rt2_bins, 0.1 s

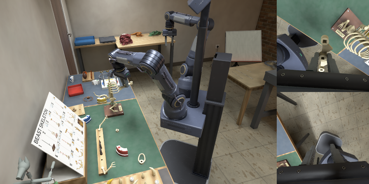R 281 -369 394, 0 -1 -100, -89 -45 0, 40. L 388 207 273, -7 -24 -97, 95 -30 0, 22. Base. Camera -185 1118 849, 40 -76 -51, -90 -44 -5

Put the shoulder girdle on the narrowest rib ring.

0 128 128 128 128 128 128 161 138 125 138 128 128 151 254 128 128 128
